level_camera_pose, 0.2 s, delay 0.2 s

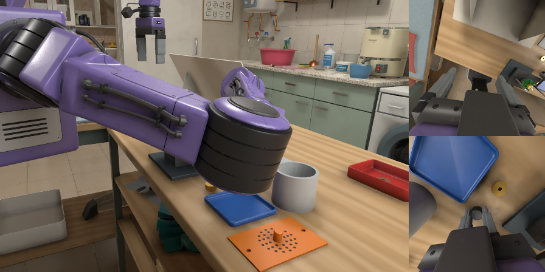R 84 312 651, 0 100 0, -97 0 24, 25. L -170 69 1006, 0 100 0, 68 0 -74, 94. Base. Camera 328, 1 31 95, 100 -2 0
R521578413500600500403500524025 L457517502500600500568500426094 B500500500

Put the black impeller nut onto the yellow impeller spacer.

R519562414500600500401500514000
